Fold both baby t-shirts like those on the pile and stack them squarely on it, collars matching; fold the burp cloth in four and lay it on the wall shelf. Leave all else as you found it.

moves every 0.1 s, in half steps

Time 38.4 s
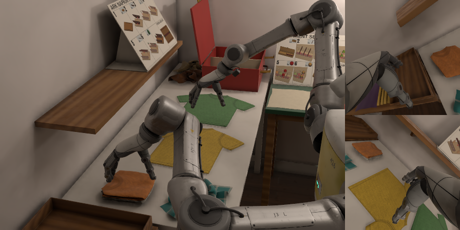C527 R528675605500600500400500508104t509490633i525612635m507613635r489613631e631589592 L463670481500600500600500492104t509510633i525388635m506387635r489387631e509643394

R502498498 L502498498
B500497499
B498490496
B496480493
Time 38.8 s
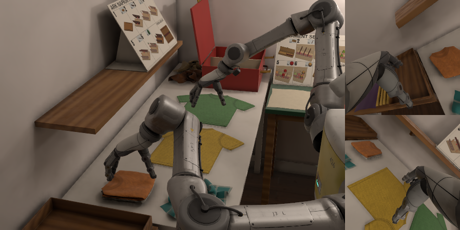C527 R529674607500600500400500509104t509490633i525612635m507613635r489613631e632589594 L463670484500600500600500491104t509510633i525388635m506387635r489387631e509643396

B494470489
B493460485
B492452482
B490445480
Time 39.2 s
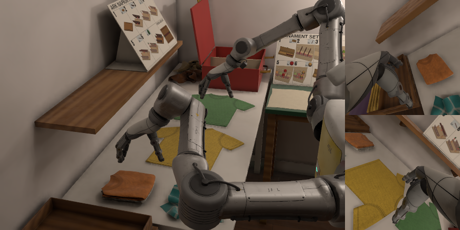C527 R541675629500600500401500513104t509490633i525612635m507613635r489613631e642589609 L469670508500600500599500487104t509510633i525388635m506387635r489387631e510643416

B489440478
B488436476
B487434475
B487433475
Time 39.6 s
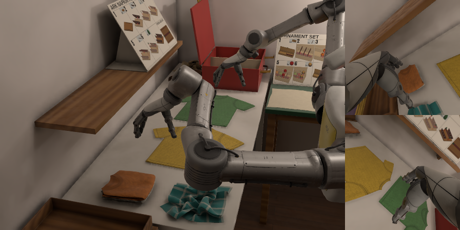C527 R560675661500600500402500520104t509490633i525612635m507613635r489613631e659589633 L480670546500600500598500480104t509510633i525388635m506387635r489387631e515643449

B488434476
B488437477
B489442478
B490449480
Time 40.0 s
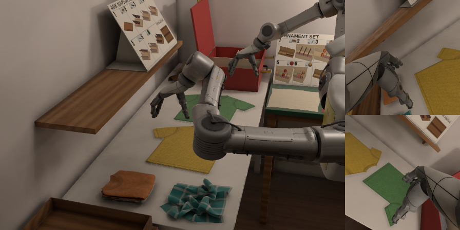C527 R578675687500600500403500526104t509490633i525612635m507613635r489613631e677589656 L492670577500600500597500474104t509510633i525388635m506387635r489387631e521643482

B492456483
B494465487
B496475491
B497485495
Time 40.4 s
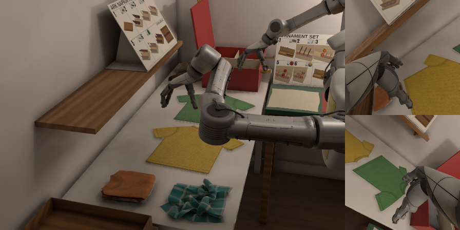C527 R592675705500600500405500530104t509490633i525612635m507613635r489613631e689588669 L501670598500600500595500470104t509510633i525388635m506387635r489387631e526643501

hold
hold
hold
hold
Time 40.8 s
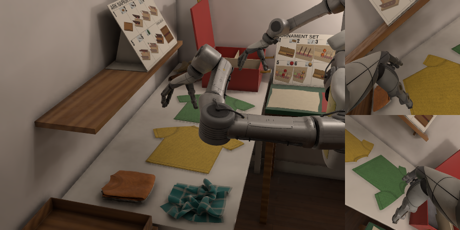C527 R592674705500600500405500530104t509490633i525612635m507613635r489613631e690588670 L501670598500600500595500470104t509510633i525388635m506387635r489387631e527643503

hold
hold
hold
hold
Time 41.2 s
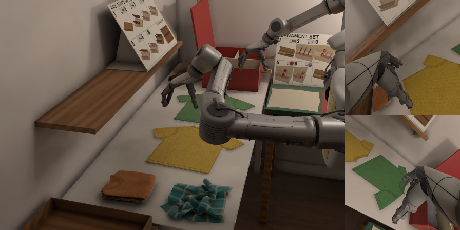C527 R592675705500600500405500530104t509490633i525612635m507613635r489613631e690589670 L501670599500600500595500470104t509510633i525388635m506387635r489387631e527643504

hold
R502500498 L502500498
Re495496509 Le500498502
Re492490511 Le500496502
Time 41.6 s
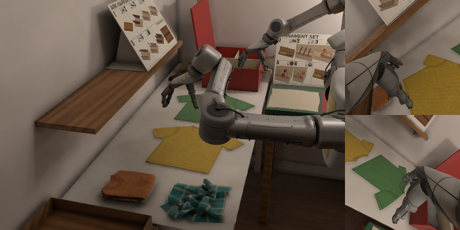C527 R592675705500600500405500530104t509490633i525612635m507613635r489613631e690588671 L501670598500600500595500470104t509510633i525388635m506387635r489387631e527643504

Re492486513 Le500492500
Re490486515 Le498492500
Re490482517 Le498490500
Re489480519 Le498490500
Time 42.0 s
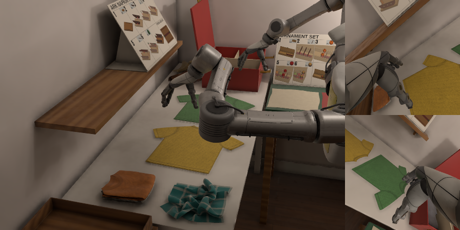C527 R592675705500600500405500530104t509490633i525612635m507613635r489613631e689585673 L501670598500600500595500470104t509510633i525388635m506387635r489387631e526641503

Re487478520 Le498488500
Re485476520 Le500484498
Re485476522 Le500484498
Re484476524 Le500484498
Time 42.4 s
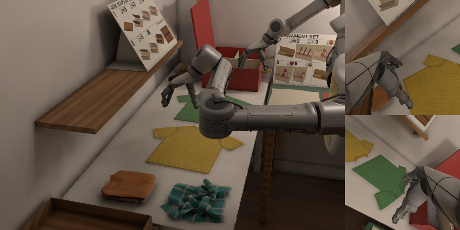C527 R592675705500600500405500530104t509490633i525612635m507613635r489613631e687580676 L501670598500600500595500470104t509510633i525388635m506387635r489387631e526637502

Re484476524 Le500484500
Re482476524 Le500484500
Re482478524 Le502484500
Re482478524 Le502484500
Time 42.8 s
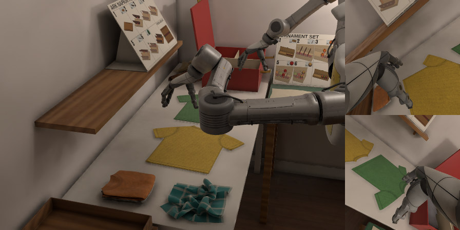C527 R592675705500600500405500530104t509490633i525612635m507613635r489613631e684574681 L501670598500600500595500470104t509510633i525388635m506387635r489387631e526633502

Re482478524 Le502484500
Re483480522 Le502482500
Re483482520 Le502484500
Re485484518 Le502486500
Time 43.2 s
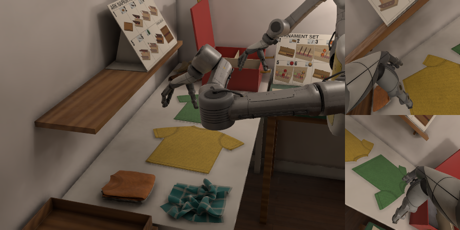C527 R592675705500600500405500530104t509490633i525612635m507613635r489613631e681569685 L501670599500600500595500470104t509510633i525388635m506387635r489387631e527630501

Re488488516 Le502488502
Re490490515 Le502490502
R502494498e490492513 Le502490502
Re493494509
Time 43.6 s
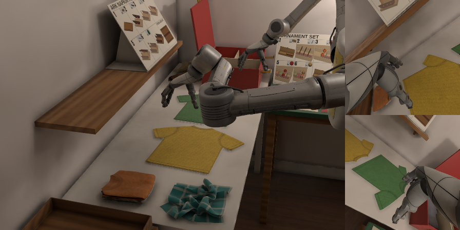C527 R592675705500600500405500530104t509490633i525612635m507613635r489613631e680566687 L501670598500600500595500470104t509510633i525388635m506387635r489387631e527627501

L501496496
Re495500505 Le502498502
hold
hold
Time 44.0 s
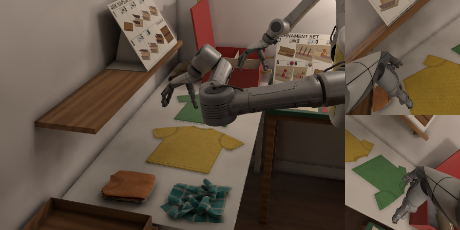C527 R592675705500600500405500530104t509490633i525612635m507613635r489613631e679566688 L501670598500600500595500470104t509510633i525388635m506387635r489387631e527626501

hold
hold
L502496498
R501496496500500502500
R493498493499500506500
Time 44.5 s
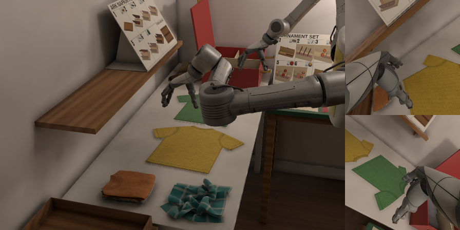C527 R591675705499600500405499530104t509490633i525612635m507613635r489613631e679566688 L501670598500600500595500470104t509510633i525388635m506387635r489387631e527626501

R483502490498502514500
R472504486497504522500
R460508480496508528500e518560527
R451510475495510532500e519576533
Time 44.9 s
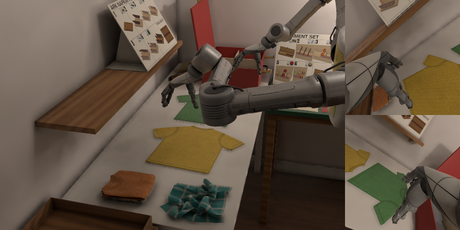C527 R585676703486599498406488533104t509490633i525612635m507613635r489613631e682573692 L501670598500600500595500470104t509510633i525388635m506387635r489387631e527627501

R445512472495514534500e517594537
R440512467495516536500e511610538
R439518461495520534500e505628535
R434522450493524531500e489640533
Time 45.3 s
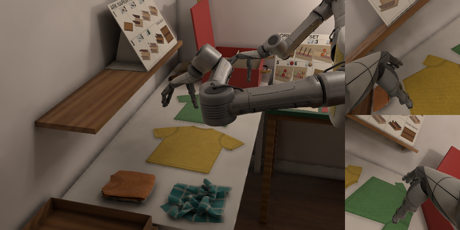C527 R570680695461592497418466546104t509490633i525612635m507613635r489613631e684594699 L501670599500600500595500470104t509510633i525388635m506387635r489387631e527627501

R440530441491526523500
R440532425492524515500
R445542407491522505500
R451546390491516495500
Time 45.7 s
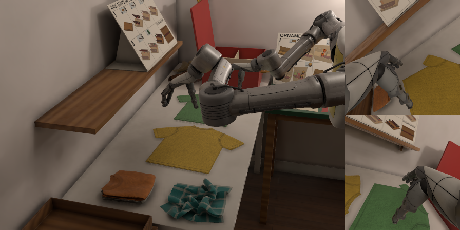C527 R558687680453588497430464561104t509490633i525612635m506613635r489613631e677623703 L501670598500600500595500470104t509510633i525388635m506387635r489387631e527627501

R460546373492510485500
R470540360493502477500
R481532352496494471500e390612466
R493524350500486470500e389596458
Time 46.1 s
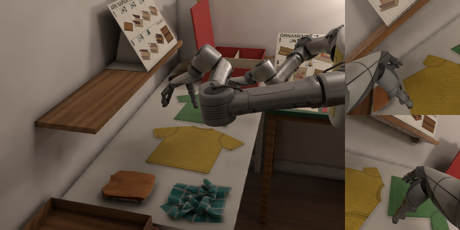C527 R552696651468595494425479563104t509490633i525612635m506613635r489613631e657649699 L501669598500600500595500470104t509510633i525388635m506387635r489387631e527627501

R505516353503480468500e390580452
R515508365507476469500e394562450
R521500380508474471500e402548450
R523494398510476475500e414534453
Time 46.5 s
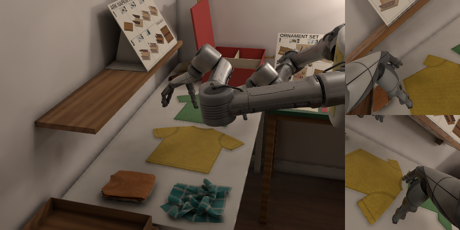C527 R557698625489599495413493548104t509490633i525612635m506613635r489613631e636663689 L501670598500600500595500470104t509510633i525388635m506387635r489387631e527626501

R522492418509478479500e429524459
R519490438508482485500e444516468
R516492460506486489500e463508478
R509494477503492494500
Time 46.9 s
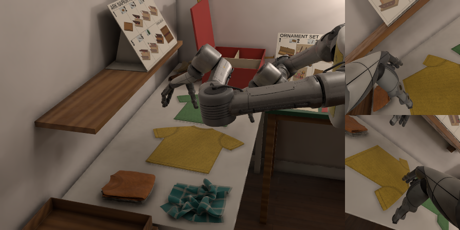C527 R560697614500600500407500538104t509490633i525612635m506613635r489613631e624667681 L501670598500600500595500470104t509510633i525388635m506387635r489387631e527626501

L502498498
hold
R502500500
hold
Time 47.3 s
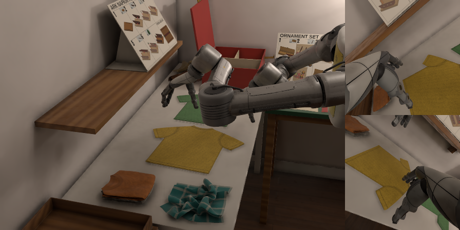C527 R561697614500600500407500537104t509490633i525612635m506613635r489613631e623667681 L501670598500600500595500470104t509510633i525388635m506387635r489387631e527626501

Rt500502501i500498501m500498500r500498500 L503500494t500498501i500502501m500502500r500503500
Rt501506501i500494501m500494500r500494500 L508502487t501494501i500506501m500506500r500506500
Rt501508500i500491500m500491500r500491500 L516506476500502500500t501491500i500509500m500509500r500509500
R501498496t502510500i500492499m500490500r500490500 L526512463t502490500i500508499m500510500r500510500
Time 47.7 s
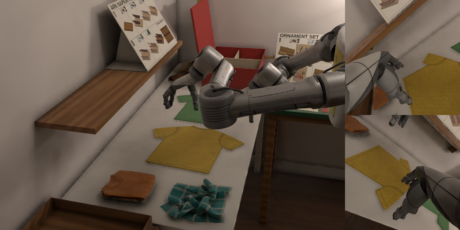C527 R561697614500600500407500537090t510498634i525603637m506605635r489605631e624667681 L503671595500600500595500469090t510502634i525397637m506395635r489395631e527627498

R501500496t502510500m500489500r500490500 L531520454500504500500t502490500m500511500r500510500
R501502496t502510500i500495499m500489500r500490500 L531524450t502490500i500505499m500511500r500510500
R503504496t502510500i500493500m500489500r500489500 L531524452500504500500t502490500i500507500m500511500r500510500
R503504496t502510500i500490500m500490500r500489500 L529526454t502490500i500510500m500510500r500511500
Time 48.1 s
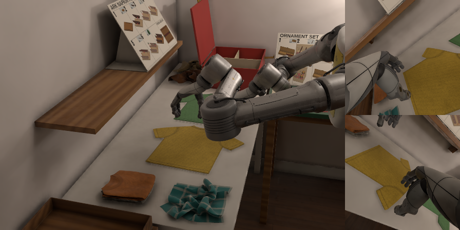C527 R561698613500600500407500537066t512510634i525595635m506591635r489592631e624668681 L509676586499600500594501467066t512489634i525405635m506409635r489408631e528631489

R501504496t502511500i500490500m500490500r500489500 L529528456500502498500t502490500i500510500m500510500r500511500
R501506496t502511500i500489500m500489500r500489500 L528530458500502498500t502490500i500511500m500511500r500511500e508514459
R501508496500500498500t502509500i500489500m500490500r500494500 L528532458498504500500t501491500i500511500m500510500r500506500
R503510496t500503500i500490500m500495500r500495500 L528534460t500497500i500510500m500505500r500505500
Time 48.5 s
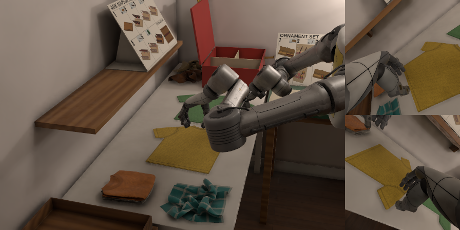C527 R560699613501600500407501537040t514523634i525581635m506578635r489580631e624669680 L515682577499600500594501465041t514478634i525419635m506422635r489420631e530635480

R500512498t500502500i500495500m500497500r500496500 L526538461500502500500t500498500i500505500m500503500r500504500
R503514496t500502500i500497500 L523542465500502498500t500498500i500503500
R501514496t500501500i500499500 L521544467500502498500t500499500i500501500
R501518496t500508499i500495499m500497499 L520548471500502500500t500492499i500505499m500503499
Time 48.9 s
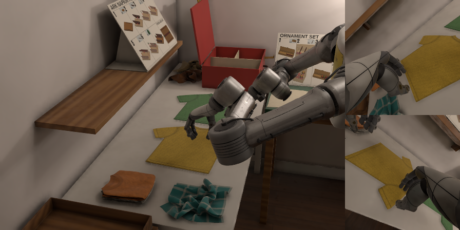C527 R560702612501600500407501537036t514524634i525576635m506576635r489576631e624670680 L519691570500600500593500464036t514476634i525424635m506424635r489423631e533641472

R500520498t500501500i500499500m500499500 L518550474t500499500i500501500m500501500
R503522496t500503500i500498500m500499500 L515552478500502500500t500497500i500502500m500501500e515524480
R503524496t500498501i500502501m500501501 L512554484t500502501i500498501m500499501
R503526496m500501500 L510558489m500499500
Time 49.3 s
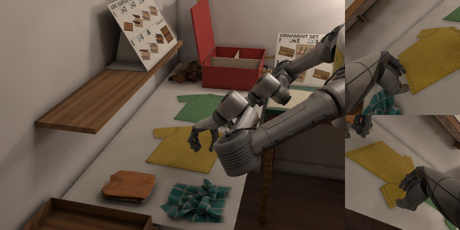C527 R560707612501600500407501537032t515527634i525574635m506575635r489576631e626672679 L522701566500600500593500463032t515473634i525425635m506425635r489423631e537646468

R501530496 L505558495
R500536498t500499500e510508497 L502558498
R500540498e510508499 L500554498
R502536498 L502542500
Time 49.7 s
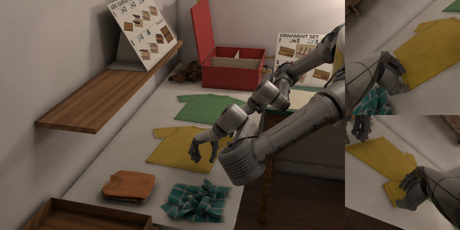C527 R560715611501600500407501537034t514525634i525576636m506576635r489576631e628674678 L522715566500600500593500463034t514474635i525424636m506424635r489423631e540654467

R502524498 L504530499
R502512498 L502514500
hold
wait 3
R502496500 L502496498
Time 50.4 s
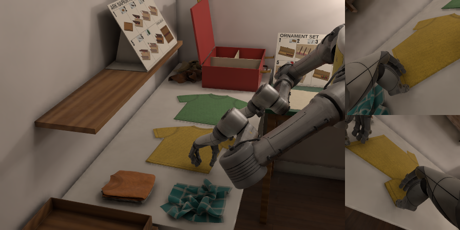C527 R560718611501600500407501537034t514525634i525576636m506576635r489576631e629676677 L522718566500600500593500463034t514474635i525424636m506424635r489423631e541656468

hold
L502496498
hold
hold
R502502498 L502502500
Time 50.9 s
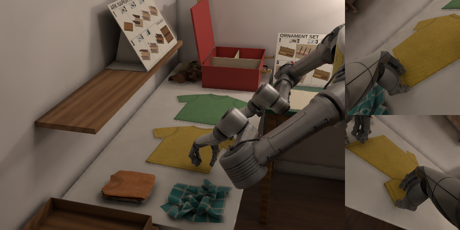C527 R560718611501600500407501537034t514525634i525576636m506576635r489576631e629675677 L522717566500600500593500463034t514474635i525424636m506424635r489423631e541656467

R502506500502498502500 L502506500
R502512500 L502512500502500502500
R500516500501500504500 L502516500501500504500e504508503
R500518500 L502518500
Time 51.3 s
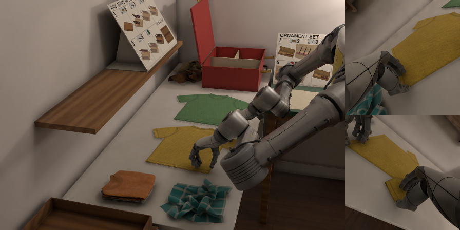C527 R560721611499600501407498537034t514525634i525576636m506576635r489576631e631676677 L522720566498600501593502463034t514474635i525424636m506424635r489423631e542658468

R500516502 L502516502501500504500
R502514500502500502500 L502514502
R502510500 L502510500
R502506500500500502500
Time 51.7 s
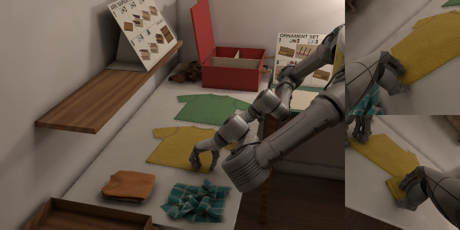C527 R560723612498600502407497537034t514525634i525576636m506576635r489576631e632677677 L522723566497600501593504463034t514474634i525424636m506424635r489423631e543660468

hold
hold
Rt500502500i500497500m500499500r500498500 L500502500t500497500i500503500m500501500r500502500
Rt501505500i500494500m500495500r500495500 Lt501494500i500506500m500505500r500505500
Ri500494500r500495500 Li500506500r500505500
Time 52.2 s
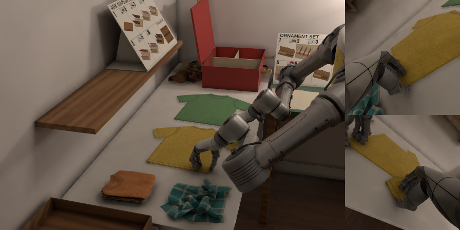C527 R560723612497600501407497537030t515527634i525572636m506573635r489573631e632677677 L522723566497600501593503463029t515472635i525428636m506427635r489427631e543660468

Rt501505500i500493499m500495500r500495500 Lt501493499i500507499m500505500r500505500
Rt501505500i500493499m500495500r500495500 Lt501494499i500507499m500505500r500505500
Ri500494500m500495500r500495500 Lt501495500i500506500m500505500r500505500
Rt501505500i500496500m500495500r500495500 Li500504500m500505500r500505500
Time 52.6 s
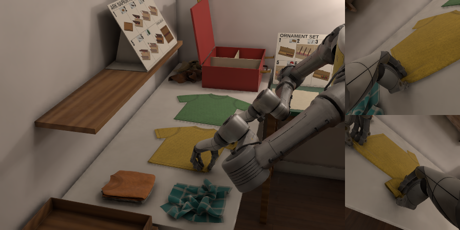C527 R560723612498600501407497537019t515530634i525564636m506567635r489567631e632677677 L522723566497600502593504463016t516466634i525435636m506433635r489433631e543660468

Rt501505500i500495500m500495500r500495500 Lt501497500i500505500m500505500r500505500
Rt501505500i500494500m500495500r500495500 L502502498t501495500i500506500m500505500r500505500
Rt501506500i500495500m500495500r500495500 Lt501495500m500505500r500505500
Rt501506500i500494500m500495500r500495500 Lt501495500i500506500m500505500r500505500
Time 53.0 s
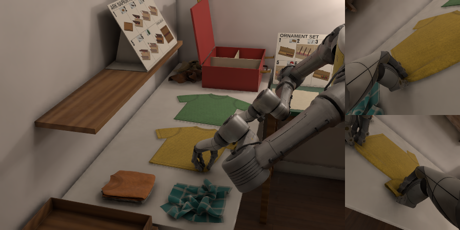C527 R560723612497600501407497537009t516535635i525559636m506561635r489560631e632677677 L522723566497600502593504463006t517462635i525440636m506440635r489439631e543660468

Rt501506500i500494500m500495500r500495500 Lt501495500i500506500m500505500r500505500
Rt501506500i500494499m500495500r500495500 Lt501495500i500507499m500505500r500505500
Rt501506500i500495499m500495500r500494500 Lt501494500i500507498m500505500r500505500
Rt500502500m500494500r500495500 Lt501496499m500506499r500505500
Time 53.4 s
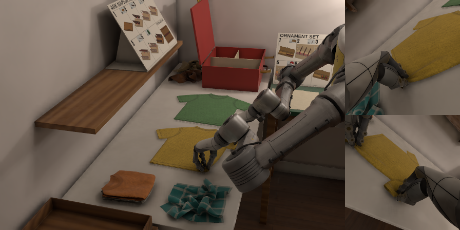C527 R560723612497600501407497537000t516539635i526554636m506555636r489554632e632677677 L522723566497600502593504463000t516461636i526445636m507444636r489446632e543660468

Rt501510497i498495498m500497498 Lt501494498i499504499m500502499
Rt503527490i496486494m499493496 Lt503478493i496511496m500506497
Rt506542480i494479490m499489494 Lt505463483i494519491m499510494
Rt506545476i492478488m499488494 Lt507453475i493525487m499513492
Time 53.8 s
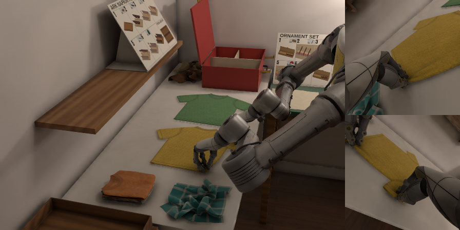C527 R560723612497600501407497537000t517541635i526551635m506552635r489552632e632677677 L522723566497600502593504463000t517460635i525446636m507444636r489448632e543660468

Rt506543476 Lt507454475
Rt506543476 Lt506455475
Rt506543476 Lt506455475m496513493
Rt506543476 Lt506455475
Rt506543476 Lt506455475
Rt506543476 Lt506455476
Rt506543476 Lt506455476
Rt506543476m497487493 Lt506455475
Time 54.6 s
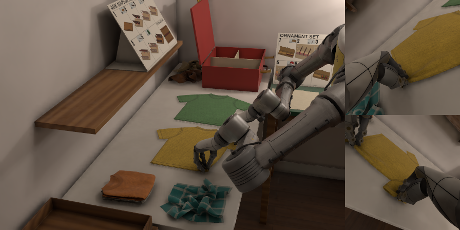C527 R560723612497600501407497537000t517542635i526552635m508553635r489552632e632677677 L522723566497600502593504463000t517459635i525446636m509444636r489448632e543660468

Rt506543476 Lt506455475m496514493
Rt506543477 Lt506455476
Rt506542476 Lt506455476
Rt506542476 Lt506455476
Rt506542476 Lt506456476
Rt506542476 Lt506456476
Rt506542476 Lt506456476
Rt506542476 Lt506456476
Rt506542476 Lt506456476
Rt506542476 Lt506456476
Rt506542476 Lt506456476
Rt506542476 Lt506456476
Rt506542476 Lt506456476
Rt506542476 Lt506456476
Rt506542476 Lt506456476
Rt506542476 Lt506456476
Rt506542476 Lt506456476
Rt506542476 Lt506456476
Rt506542476 Lt506456476
Rt506542476 Lt506456476
Rt506542476 Lt506456476
Rt506542476 Lt506456476
Rt506542476 Lt506456476
Rt506542476 Lt506456476
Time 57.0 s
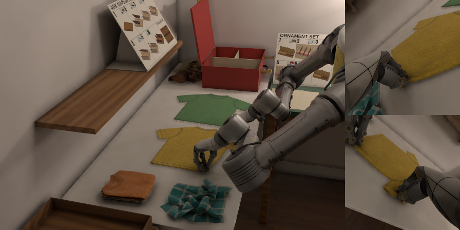C527 R560723612497600501407497537000t517543635i527553635m505552635r489552632e632677677 L522723566497600502593504463000t517459635i525445636m506446635r489448632e543660468

R500498500t506542476 L502500498t506456476
R498488500500498498500t506542476 L500494498t506456476
R494474501499498496500t506542476i491476487 L500488500499498496500t506456476
R489460505499498496500t506542476e476474511 L498480500497498493500t506456476
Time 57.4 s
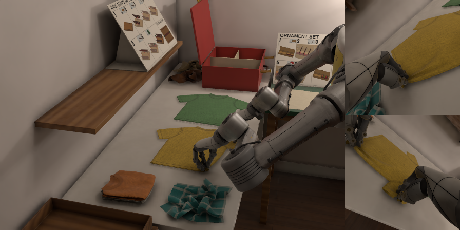C527 R559720612499600500407499536000t517543635i527553635m505552635r489552632e631676677 L522721566499600501593502464000t517458635i525445636m506447635r489448632e543659468

R485456506499498494500t506542476e470470512 L498478502497498493500t506456476
R481456507497500492500t506542476e468470510 L498480502497500493500t506456476
R477460509495500491500t506542476e469472508 L496486501497500492500t506456476
R472462510495500491500t506542476 L494486501495500491500t506456476
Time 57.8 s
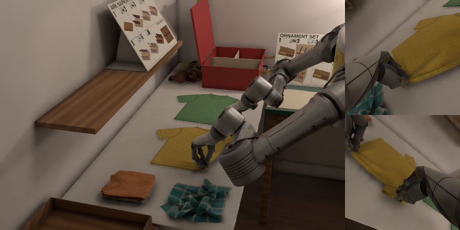C527 R554711614505600498407505535000t517543635i527553635m505552635r489552632e625670679 L521718567504600499593496464000t517458635i525445636m506447635r489448632e540655469

R468466512497500490500t506542476 L492488501495500489500t506456476
R464468513497500490500t506542476 L493490503495500489500t506456476
R462472513495500489500t506542476 L492492503496500487500t506456476
R462476515494500487500t506542476 L489490505496500487500t506456476
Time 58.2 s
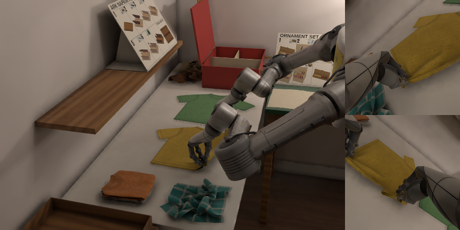C527 R547705616513599495407514535000t517543634i527553635m505552635r489552632e619665680 L520716567513599495593486464000t517458635i525445636m506447635r489448632e538652471

R459480516494500487500t506542476 L487492504496500487500t506456476
R459484516496500487500t506542476 L487492504494500487500t506456476
R464486513497500490500t506542476 L489494505495500489500t506456476e487480518
R472490510497500492500t506541476 L493494505497500492500t506456476
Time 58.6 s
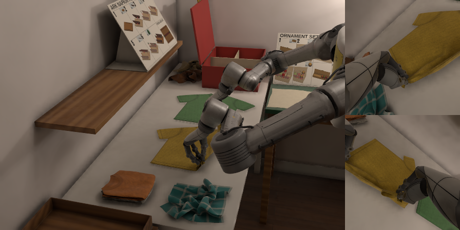C527 R539703619522597492409523534000t517544634i527553635m505552635r489552632e612660680 L517715568521597492591477465000t517458635i525445636m506447635r489448632e536648474

R485494506t506541476 L498496502t506456476
Rt506541476 Lt506456476
Rt506541477 Lt506456476
Rt506541477 Lt506456476
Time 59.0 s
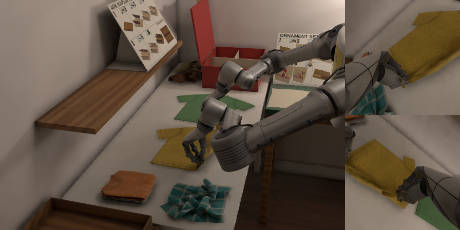C527 R538702620523597492409525534000t517544634i527553635m505552635r489552632e611659680 L517715568522597492591476465000t517458635i525445636m506447635r489448632e535647475

Rt506541477 Lt506456476
Rt506541477 Lt506456476
Rt506541477 Lt506456476
R502500500t506541477 Lt506456476
Rt506541477 Lt506456476
Rt506541477 Lt506456476
R500500498t506541477 Lt506456476
Rt506541477 Lt506456476
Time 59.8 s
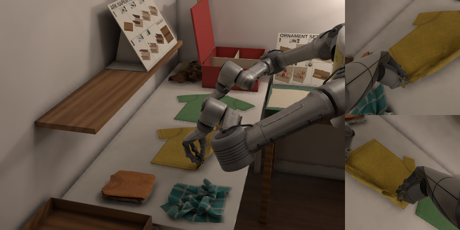C527 R538703620523597492409524534000t517544634i527553635m505552635r489552632e611659680 L517715568522597492591476465000t517458635i525445636m506447635r489448632e535647475

R498498500t506541477 L500500500498500498500t506456476
R491498505499500496500t506541477 L498500500499500496500t506456476
R479502507497500492500t506541477e480486495 L494498501497500493500t506456476
R466506513495500489500t506541477 L490500503495500489500t506456476
